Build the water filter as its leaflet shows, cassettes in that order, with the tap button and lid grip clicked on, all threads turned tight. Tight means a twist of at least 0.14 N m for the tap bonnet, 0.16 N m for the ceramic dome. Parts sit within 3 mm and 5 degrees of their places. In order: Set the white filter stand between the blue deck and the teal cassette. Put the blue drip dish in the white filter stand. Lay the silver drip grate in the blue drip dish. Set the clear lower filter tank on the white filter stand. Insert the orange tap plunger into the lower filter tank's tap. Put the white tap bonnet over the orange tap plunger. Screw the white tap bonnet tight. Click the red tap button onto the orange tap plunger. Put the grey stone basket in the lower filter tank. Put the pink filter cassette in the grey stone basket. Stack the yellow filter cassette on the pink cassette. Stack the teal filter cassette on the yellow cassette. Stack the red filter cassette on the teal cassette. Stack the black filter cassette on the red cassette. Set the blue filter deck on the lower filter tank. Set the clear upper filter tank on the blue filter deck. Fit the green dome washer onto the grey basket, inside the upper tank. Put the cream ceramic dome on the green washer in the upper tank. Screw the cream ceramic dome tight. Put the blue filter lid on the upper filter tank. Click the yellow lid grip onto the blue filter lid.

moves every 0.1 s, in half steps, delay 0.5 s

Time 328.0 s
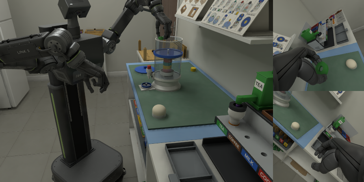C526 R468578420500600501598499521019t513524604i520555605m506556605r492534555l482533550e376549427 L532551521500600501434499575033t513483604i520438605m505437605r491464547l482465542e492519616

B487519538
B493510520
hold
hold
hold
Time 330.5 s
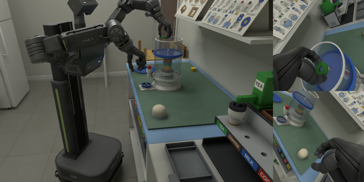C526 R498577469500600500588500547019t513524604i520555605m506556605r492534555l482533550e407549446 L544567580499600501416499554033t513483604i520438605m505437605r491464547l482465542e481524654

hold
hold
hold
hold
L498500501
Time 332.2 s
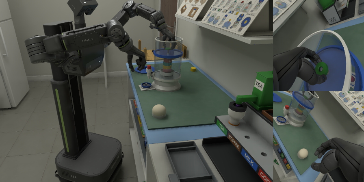C526 R498577469500600500588500547019t513524604i520555605m506556605r492534555l482533550e407549446 L549581578500600500416500554033t511483604i520438605m505437605r491464547l482465542e487529653

L498514501
L496514501
L496512501
L499508503
Lt503485497
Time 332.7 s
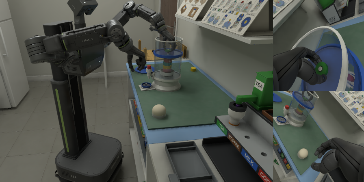C526 R498577469500600500588500547019t513524604i520555605m506556605r492534555l482533550e407549446 L549584578501600500416501554033t512483604i520438605m505437605r491464547l482465542e488529653

hold
hold
L498500501t502489498i499505499m500506499
Lt500496500i500502500m500502500
Lt499500500i500499500m500499500
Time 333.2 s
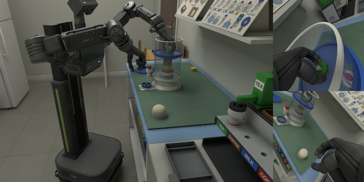C526 R498577469500600500588500547019t513524604i520555605m506556605r492534555l482533550e407549446 L549586578501600500416500554033t512484604i520438605m505437605r491464547l482465542e488530653

Lt499501500i500499500m500499500
Lt500502500i500498500m500498500
Lt500503500i500498500m500498500
Lt500506500i500495500m500494500r500501501l500500501
Lt500507500i500495500m500493500r500501504l500501503
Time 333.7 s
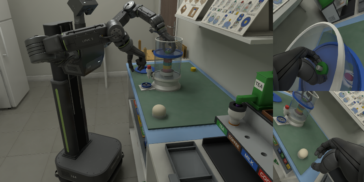C526 R498577469500600500588500547019t513524604i520555605m506556605r492534555l482533550e407549446 L549586578501600500416500554035t512485605i520438605m505437605r491464547l482465542e488530653

Lt500507500r500501503l500502505
Lt501505500m500496500r500501506l500501503
Lm500497500
Lr500501504l501501502
L499494503m500499500r500500502
L499476503499502498500t500497500i500501500l501500503
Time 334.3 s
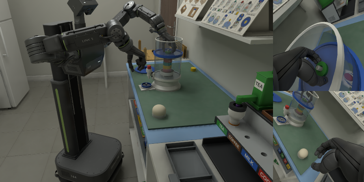C526 R498577469500600500588500547019t513524604i520555605m506556605r492534555l482533550e407549446 L549586578501600500416500554048t512491604i520431605m505430605r491465550l481466545e488529653

L497452503497504497500t500491500i499504500m500504500l500499501
L497424505496508493500t500485499i499507500m500507499r500500497l500499499
L495400510493512490500t499500500i500499500m500502500r500500501l500500501
L494380523490516487500t500505500r500500501
L496372541489520485500
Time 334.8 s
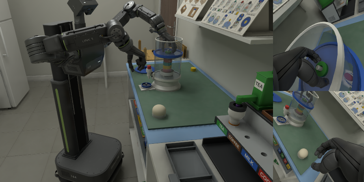C526 R498577469500600500588500547019t513524604i520555605m506556605r492534555l482533550e407549446 L549585578501600500416501554051t513493604i520431605m505428605r491466555l482468548e488529653

L495384571486520483500
L495410598486522483500t500501500i500499500
L494458621484522482500
L495506633485522484500
L496548635485520484500
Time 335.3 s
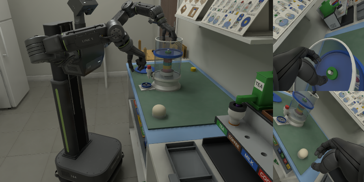C526 R498577469500600500588500547019t513524604i520555605m506556605r492534555l482533550e407549446 L549567581507600495421509560046t513490604i520432605m505431605r491466556l482467550e484529659

L496572627485520486500
L497584610485518486500
L494584590488518487500
L495578564489514491500
L497566543492512494500
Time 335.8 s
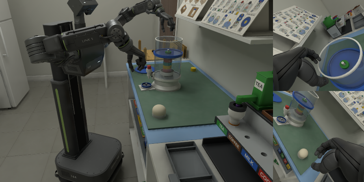C526 R498577469500600500588500547019t513524604i520555605m506556605r492534555l482533550e407549446 L549558602517597482432525569047t513491604i520431605m505430605r491466556l482467550e477546677

L497544524
hold
L497508503
hold
hold
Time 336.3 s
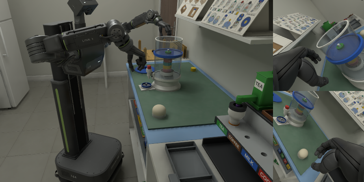C526 R498577469500600500588500547019t513524604i520555605m506556605r492534555l482533550e407549446 L549574619522593471443536574047t513491604i520431605m505430605r491466556l482467550e471572687

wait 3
L497498499
hold
hold
R498496501 L497494499
R498484501e502484499 L497482499e500482500
R498466501e502468499 L497466499e500466500
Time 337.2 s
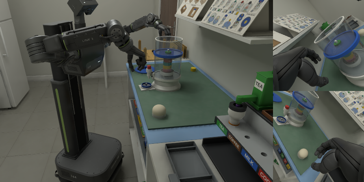C526 R498577469500600500588500547019t513524604i520555605m506556605r492534555l482533550e407549446 L549577620522593470444537574047t513491604i520431605m505430605r491466556l482467550e470575687

R497448499e502450499 L498448501e500448500
R496434499e503440501 L496434501e500436500
R496428499e503436501 L496428501e502432499
R498430501e503436503 L497430499e502432499
R498438501e503440501 L497436499e502438499
R498444501e503442501 L498442501e500442500
R498444501e502444499 L498444501e500444500
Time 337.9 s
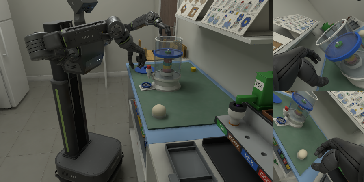C526 R498571469500600500588500547019t513524604i520555605m506556605r492534555l482533550e407543446 L549571620522593470444537574047t513491604i520431605m505430605r491466556l482467550e470568687

R497444499e502444499 L498444501e500444500
R497452499e499446498 L497452499e498446501
R497466499e499458498 L497466499e498460501
Le499478503
L496492501
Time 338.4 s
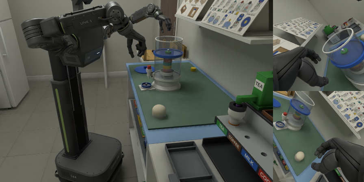C526 R498559469500600500588500547019t513524604i520555605m506556605r492534555l482533550e407531447 L549559620522593470444537574047t513491604i520431605m505430605r491466556l482467550e470556687

hold
hold
R496498501
hold
Rt500498500i500501500m500501500
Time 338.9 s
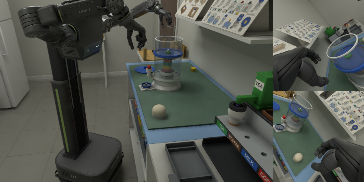C526 R498551469500600500588500547019t513524604i520555605m506556605r492534555l482533550e407523446 L549552620522593470444537574047t513491604i520431605m505430605r491466556l482467550e470550687

R503510503t500492500i500507500m500507500
R511528507t500487500i500512500m500512500
R518554511t500483500i500517500m500516500
R526574517t500482500i500518500m500518500
R534594521t500481500i500518500m500518500
R541608525t500483499i500514500m500516500e542516501
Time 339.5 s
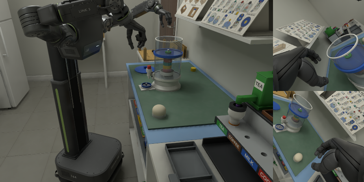C526 R498552469500600500588500547023t512522604i520557605m506557605r492534555l482533550e407524446 L549551620522593470444537574047t513491604i520431605m505430605r491466556l482467550e470550687

R544620526i500508500e549516503
R546626527i500505499e559518507
R546628527
R547628529499502498500
R547630529
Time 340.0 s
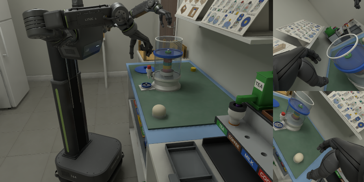C526 R504566472500600500588500547076t512495605i520584605m506583605r492534555l482533550e412527446 L549551620522593470444537574047t513491604i520431605m505430605r491466556l482467550e470550687

R549630529e577536520
R549628529e579540524
R548626527e580548527
R544618526e576556529
R539608524e568556529
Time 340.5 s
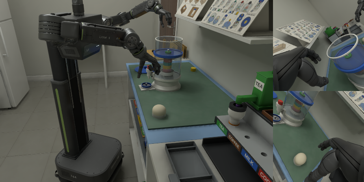C526 R514591478500600500588500547081t512490603i520589604m506588605r492534555l482533550e424531447 L549551620522593470444537574047t513491604i520431605m505430605r491466556l482467550e470550687

R533592519e555550527
R528574514
R518550511
R509528508500502500500
hold
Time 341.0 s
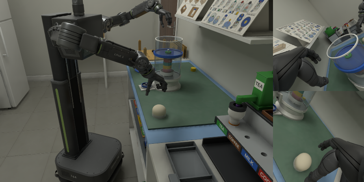C526 R524616483500600500588500547081t512490603i520589604m506588605r492534555l482533550e439540452 L549551620522593470444537574047t513491604i520431605m505430605r491466556l482467550e470550687

hold
hold
L497498499
hold
R499506498
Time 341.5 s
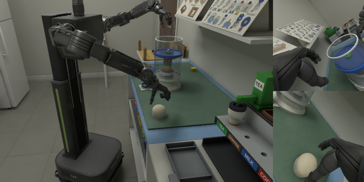C526 R528626485500600500589500546081t512490603i520589604m506588605r492534555l482533550e445546455 L549551620522593470444537574047t513491604i520431605m505430605r491466556l482467550e470550687

R499520496
R499536496
R499548496501500497500
R497552499
R497550499
R497542499
R497534499i500498501m499499500
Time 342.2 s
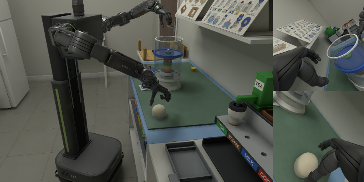C526 R528628485500600500589500546081t512490603i520589604m506588605r492534555l482533550e446548455 L549551620522593470444537574047t513491604i520431605m505430605r491466556l482467550e470550687

R497524499t500505501i500491501m499493500
R498514501t500511501i500485501m500488500
Rt500513501m500487500
Rt500504501i500502500m500499501
Rt500510502i500500501m500499501r500500499l501500499
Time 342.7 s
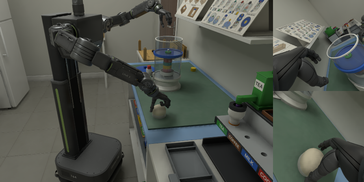C526 R528638485500600501589499546081t512490603i520589604m506588605r492534555l482533550e447555456 L549551620522593470444537574047t513491604i520431605m505430605r491466556l482467550e470550687

Rt501520502i499494502m500495500r500500497l501500498
Rt501525500i499490501m500490499
Rt501522500i499489501m500489499l501500498
Rt501521499i499488501m500488499r500500498l500500498
R496488501r500500498e503486501
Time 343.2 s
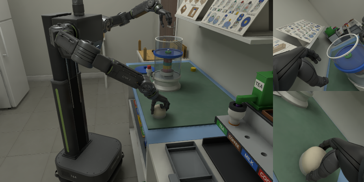C526 R528640485501600500589499546069t512498605i520580606m505579606r492534555l482533550e447556457 L549551620522593470444537574047t513491604i520431605m505430605r491466556l482467550e470550687

R497468505498498501500r500500498l500500498
R503442516
R510418531r500500498l500501498
R516398545e511446507
R522384558e512440513
R527374565r499501498l500501499e517436520
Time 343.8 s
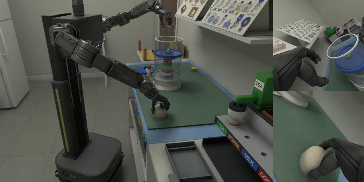C526 R528639485501600500589499546065t513502605i520579606m505579606r492534551l482533546e447555457 L549551620522593470444537574047t513491604i520431605m505430605r491466556l482467550e470550687

R527370567e521432527
R528370569e520430531
R526370569e521434535
R526370569e523438539
R526370569e521442542
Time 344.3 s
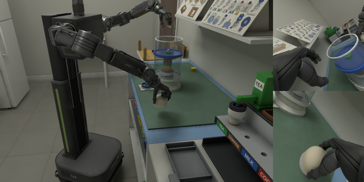C526 R531622492500600500589500547065t513501605i520579606m505578606r492534549l482534544e449543458 L549551620522593470444537574047t513491604i520431605m505430605r491466556l482467550e470550687

R526370571e523444547
R525374574e525446553
R525376580t500522499r500501499l500500499
R524380585
R524384591
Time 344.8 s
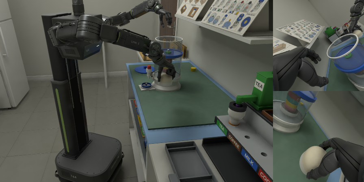C526 R537597505500600499589500546065t513501605i520579606m505578606r491535548l482535544e453529465 L549551620522593470444537574047t513491604i520431605m505430605r491466556l482467550e470550687

R522390598
R519400607e532460589
R517410616e532464597
R512428626e532470603
R508446634e531482608
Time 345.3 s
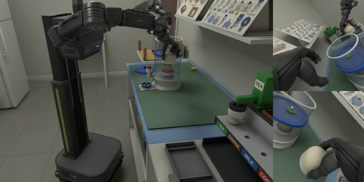C526 R543573521500600499589500547065t512501605i520579606m505578606r491536547l482535543e458519476 L549551620522593470444537574047t513491604i520431605m505430605r491466556l482467550e470550687

R504472639e533500605
R500494642e537522599
R497522637e543546589
R496550627e543566579
R496572602e539578559
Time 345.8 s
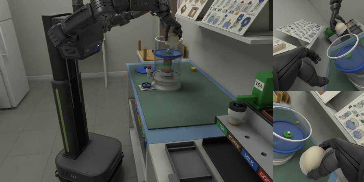C526 R548555543500600499588501547065t512501605i520579606m505578606r491536547l482535543e464512495 L549551620522593470444537574047t513491604i520431605m505430605r491466556l482467550e470550687

R496586575e535582539
R495584545e529578520
R495576525e524570509
R495554512e513552502
R495530504
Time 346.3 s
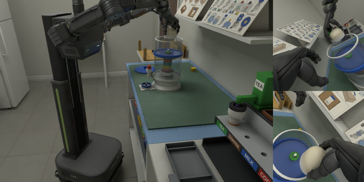C526 R549558570500600499588501547065t512501605i520579606m505578606r491536547l482535543e472520511 L549551621522593470444537574047t513491604i520431605m505430605r491466556l482467550e470550687

R496512501
hold
hold
hold
hold
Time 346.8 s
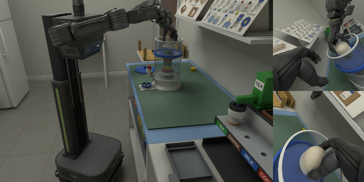C526 R549573578500600499588500547065t512501605i520579606m505578606r491536547l482535543e476532513 L549551620522593470444537574047t513491604i520431605m505430605r491466556l482467550e470550687

hold
R494496495
hold
hold
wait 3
R495500497
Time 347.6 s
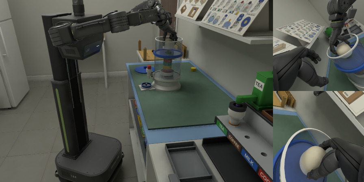C526 R549574578500600500588500547065t512501605i520579606m505578606r491536547l482535543e476533512 L549551620522593470444537574047t513491604i520431605m505430605r491466556l482467550e470550687

R495502497502500499500
R495504497
R495506497
R495506497
R495508497
R497510497
R497510499
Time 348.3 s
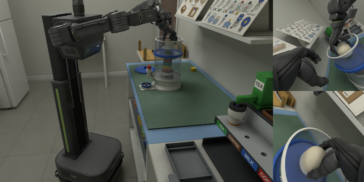C526 R549574578500600500588500547065t512501605i520579606m505578606r491536547l482535543e476533512 L549551620522593470444537574047t513491604i520431605m505430605r491466556l482467550e470550687

R497510499
R496508499
hold
R495504497
R497498499
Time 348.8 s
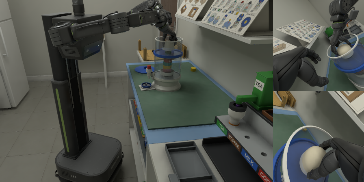C526 R549576578500600500588500547065t512501605i520579606m505578606r491536547l482535543e476534511 L549551620522593470444537574047t513491604i520431605m505430605r491466556l482467550e470550687

R497496499
hold
hold
R495498497
hold
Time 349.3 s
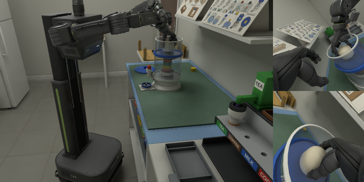C526 R549577578501600501588499547065t512502605i520579606m505579606r491536547l482535543e476535511 L549551620522593470444537574047t513491604i520431605m505430605r491466556l482467550e470550687

R495498497500506500500t501518500i500491500m500490499
R495498497500520500500t501515501i500493501m500492500e500502506
R495498497500538500500t501513501m500493500
R496498499500558500500t501511501i499494501e503502529
R496498499500572500500t501510501m500493500e502504539
R496498499500580500500i499495501m500494500
R496498499500580500500t501506500i500497500m500496500
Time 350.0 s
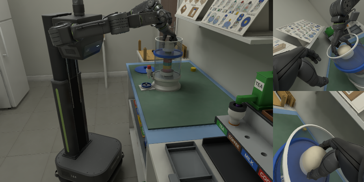C526 R549577578501600501590499544065t512501605i520579606m505579606r491536547l482535543e476534511 L549551621522593470444537574047t513491604i520431605m505430605r491466556l482467550e470550687

R497498499500572500500t500501500i500499500m500499500
Rt500499500i500501500m500501500
R497498497500504500500i500502500m500502500
R495498497500458500500t500499500i500503500m500502500
R497500497500416500500t500498500i500503500m500503500
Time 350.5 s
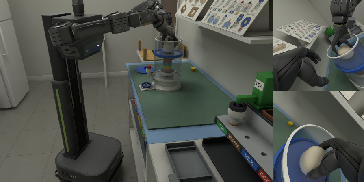C526 R549577578500600501600500500066t512501605i520580606m505579606r491536547l482535543e477534518 L549551620522593470444537574047t513491604i520431605m505430605r491466556l482467550e470550687

R497500497500388500500i500501500m500503500e505532436
R497498497499374498500
R497498499501368497500
R496498499501366497500e506536505
R497498499504372499500t501502500i500501500m500497500r500498509l501498507e501524537
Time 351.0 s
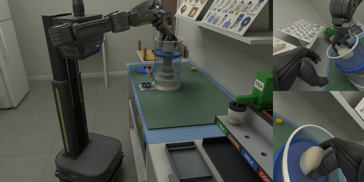C526 R549577578500600500600500500072t512498605i521584606m505582606r491536547l482535543e477535518 L549551621522593470444537574047t513491604i520431605m505430605r491466556l482467550e470549687

R497498499503388497500m500496500e505506570
R497496499503420497500
R496496499503474497500t500502500i499501500m500501500e498488520
R496496499501530497500t500502499l500500501
R494498495500580500500t500499500m500501500
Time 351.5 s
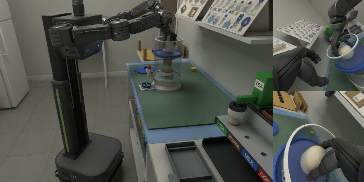C526 R549578578499600499565502576074t512497605i520584606m505583606r491535548l482534544e478542513 L549551620522593470444537574047t513491604i520431605m505430605r491466556l482467550e470550687

R492498496500610500500t501502501i500498501m500497500r500500499e491456452
R493500498502624499500t501508501i500495501m500494499r500500498l500500498e495472476
R494498502501630497500t501512501i500493502m500492500r500500497l501500498e499486511
R498498501503634497500m500493500e502496539
R498496501503630497500t500505500i500498500m500496500r500500499
